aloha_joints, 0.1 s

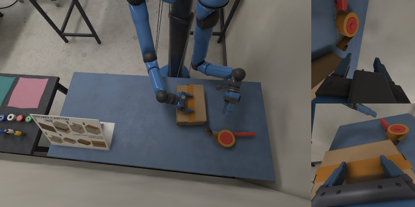R joints -43 34 70 55 -84 110, 399 326 122, -38 75 -54, 89 45 0, 94. L joints 66 0 132 46 -86 57, 392 527 198, 86 18 -47, 44 18 88, 65. Torso joints 619. Base. Camera 782 330 1067, -28 -21 -94, -47 88 -6
[1.157, -0.002, 2.299, 0.805, -1.503, 0.997, 0.69, -0.747, 0.593, 1.213, 0.953, -1.469, 1.925, 1.00, 0.619, 0.000, 0.000, 0.000]

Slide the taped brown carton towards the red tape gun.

[1.157, 0.001, 2.295, 0.805, -1.502, 0.996, 0.69, -0.790, 0.594, 1.196, 0.935, -1.429, 1.941, 1.00, 0.618, 0.000, 0.000, 0.000]
